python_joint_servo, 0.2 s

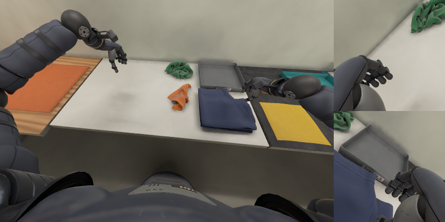R joints 47 74 -45 117 50 -61 45, 547 -347 160, 17 1 -99, 99 -1 17, 41, tips 15 21 124, 21 76 125, 4 78 125, -13 76 122, -28 78 109. L joints 88 58 -74 97 73 -72 29, 607 289 242, 0 0 -100, -98 18 0, 60, tips 14 -9 124, 21 -84 125, 4 -84 126, -13 -84 121, -28 -87 109. Torso joints 661. Base. Head 6 54. Camera 123 7 562, 58 6 -81, 10 -100 0
right.servo_j([0.812, 1.288, -0.789, 2.043, 0.881, -1.064, 0.790])
right.gripper.move(0.041)
right.move_thumb(0.015, 0.021, 0.124)
right.move_index(0.021, 0.076, 0.125)
right.move_middle(0.004, 0.078, 0.125)
right.move_ring(-0.013, 0.076, 0.122)
right.move_little(-0.028, 0.078, 0.109)
left.servo_j([1.537, 1.015, -1.291, 1.690, 1.283, -1.251, 0.507])
left.gripper.move(0.060)
left.move_thumb(0.014, -0.009, 0.124)
left.move_index(0.021, -0.084, 0.125)
left.move_middle(0.004, -0.084, 0.126)
left.move_ring(-0.013, -0.084, 0.121)
left.move_little(-0.028, -0.087, 0.109)
torso.move(0.661)
base.move(0.000, 0.000, 0.000)
head.move(0.099, 0.948)

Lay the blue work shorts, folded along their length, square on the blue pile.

right.servo_j([0.727, 1.395, -0.791, 2.131, 0.865, -1.057, 0.937])
right.gripper.move(0.035)
right.move_thumb(0.015, 0.022, 0.124)
right.move_index(0.021, 0.073, 0.125)
right.move_middle(0.004, 0.068, 0.125)
right.move_ring(-0.013, 0.071, 0.122)
right.move_little(-0.028, 0.074, 0.109)
left.servo_j([1.536, 1.014, -1.291, 1.689, 1.282, -1.251, 0.506])
left.move_thumb(0.015, -0.009, 0.124)
